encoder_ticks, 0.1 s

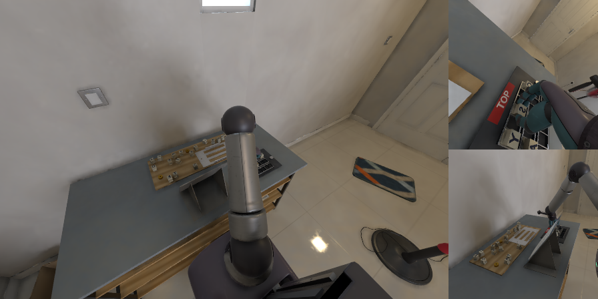R joints 25 51 -10 90 -53 33 105, 483 -377 790, -3 -1 -100, -4 -100 1, 19, tips 14 29 124, 24 63 125, 6 64 125, -10 43 56, -22 42 51. Torso joints 628. Base. Head -31 44. Camera 12 111 1517, 61 -36 -70, -51 -86 0
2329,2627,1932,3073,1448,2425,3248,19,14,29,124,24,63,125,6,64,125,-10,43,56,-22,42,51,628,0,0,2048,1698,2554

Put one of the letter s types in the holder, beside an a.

2328,2627,1933,3071,1450,2427,3248,5,16,35,123,23,60,124,6,61,124,-10,43,56,-22,42,51,628,0,0,2048,1698,2554
